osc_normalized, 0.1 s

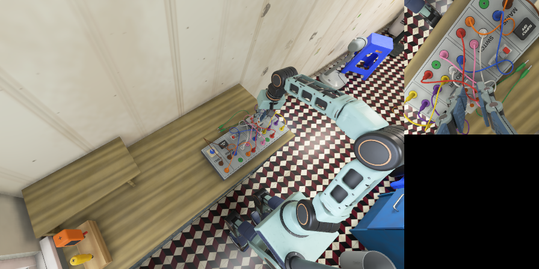R 470 -148 201, 3 -2 -100, 56 83 0, 20. Base. Camera 248 396 952, 36 -30 -88, -58 -81 4

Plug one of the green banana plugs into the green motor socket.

[0.107, 0.099, -0.025, -0.066, -0.008, -0.163, 0.71, 0.000, 0.000, 0.000]
